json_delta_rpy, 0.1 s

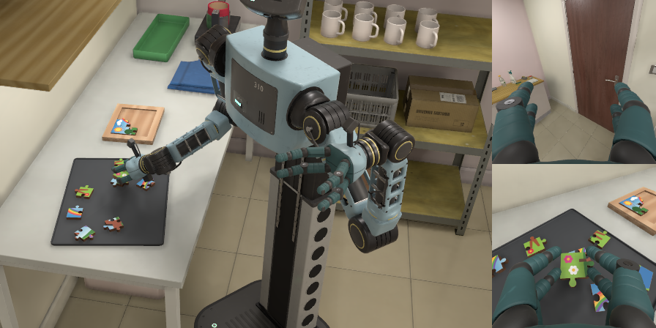R 321 -383 81, 20 -78 -59, -97 -25 0, 34, tips 19 -25 131, 19 25 131, -19 28 131, -19 -28 131. L 361 471 627, 99 -8 -7, -9 -99 -12, 112, tips 19 66 131, 19 -66 131, -19 -66 131, -19 66 131. Base. Camera 1035 1152 1381, -49 -63 -60, -80 59 4

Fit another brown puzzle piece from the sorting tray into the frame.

{"right": {"grip": 0.31}, "base": {"forward": -2.0, "left": -3.6, "turn_left": -0.1}}
